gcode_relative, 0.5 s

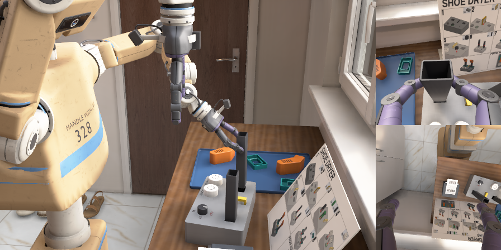R 342 -224 1364, 0 0 -100, 0 100 0, 126, tips 0 -74 146, 0 74 147. L 501 227 1066, 75 -18 -64, -23 -97 1, 33, tips 0 24 145, 0 -26 146. Base. Camera 395 -984 1626, -5 93 -38, 100 4 -1

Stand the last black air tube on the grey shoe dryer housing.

T2 G91 G1 X-0.1 Y-1.9 Z0.2 A0.0 B0.0 C0.0 S18.4
